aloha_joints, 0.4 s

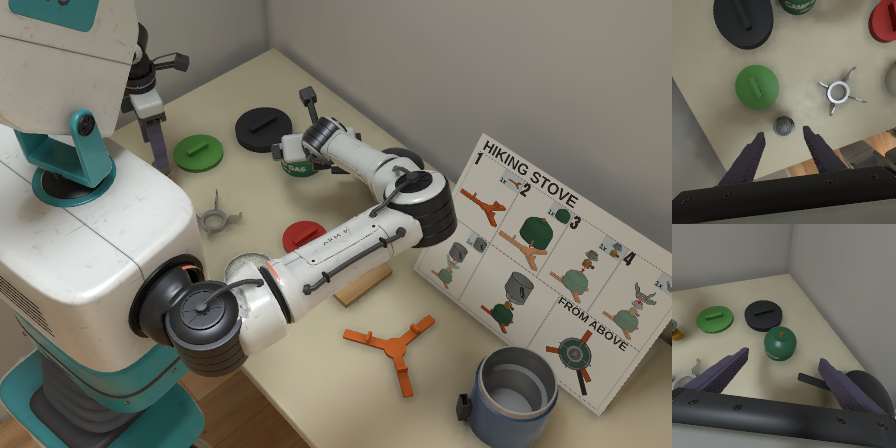R joints 95 21 -115 93 -114 30 -139, 570 48 921, 44 51 -74, 76 -65 0, 128. L joints -47 128 28 119 102 -57 25, 386 303 911, 0 1 -100, -41 -91 0, 69. Torso joints 385. Base. Camera -223 -653 1976, 49 40 -77, 63 -78 0
[-0.821, 2.231, 0.486, 2.078, 1.777, -0.997, 0.441, 0.54, 1.665, 0.370, -1.999, 1.630, -1.997, 0.530, -2.430, 1.00, 0.385, 0.000, 0.000, 0.000]

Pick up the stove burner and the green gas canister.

[-0.819, 2.230, 0.486, 2.080, 1.776, -0.997, 0.444, 0.54, 1.582, 0.330, -2.006, 1.530, -2.038, 0.407, -2.488, 1.00, 0.385, 0.000, 0.000, 0.000]
